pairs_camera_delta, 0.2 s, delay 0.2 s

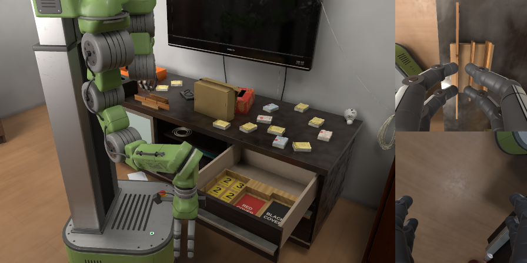R -31 294 989, 0 88 47, 8 -47 88, 126, tips 18 -74 147, 18 74 147, -18 74 147, -18 -74 147. L -263 -234 1860, 1 88 47, 59 -39 71, 8, tips 18 12 147, 18 -12 147, -18 -12 147, -18 12 147. Base. Camera 1271, 0 -88 -47

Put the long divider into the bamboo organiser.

R: position x=+0 y=+0 z=+0 | L: position x=-8 y=+5 z=+1 rotation rx=+0.1 ry=-0.2 rz=+0.4 grip=-1 thumb thumb_x=+0 thumb_y=-1 thumb_z=+0 index index_x=+0 index_y=+0 index_z=+0 middle middle_x=+0 middle_y=+0 middle_z=+0 ring ring_x=+0 ring_y=+0 ring_z=+0 | base forward=+0 left=+0 turn_left=+0.0
